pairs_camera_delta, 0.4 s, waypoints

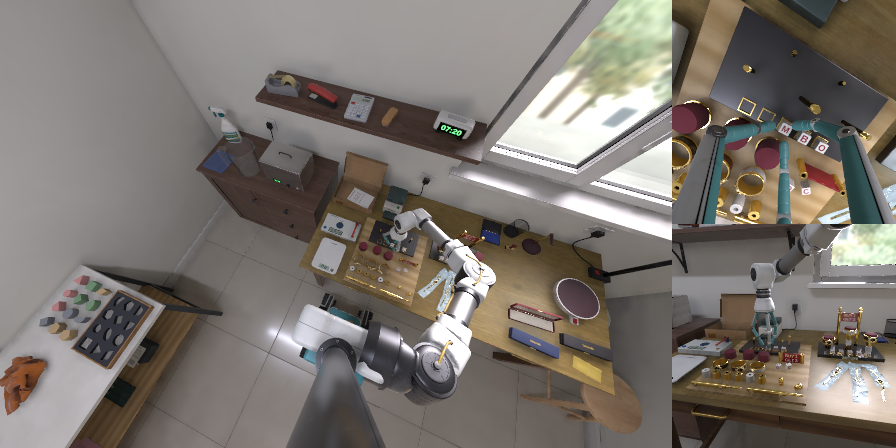R 320 114 1271, 3 43 90, 92 34 -20, 30, tips 0 -21 199, 18 11 199, -18 11 199. Base. Camera 1258, 0 -42 -91

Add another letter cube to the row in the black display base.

position x=+15 y=+71 z=-52 rotation rx=+6.7 ry=+4.4 rz=+4.1 grip=+1 thumb thumb_x=+0 thumb_y=+0 thumb_z=+0 index index_x=-1 index_y=-1 index_z=+0 middle middle_x=+0 middle_y=-1 middle_z=+0
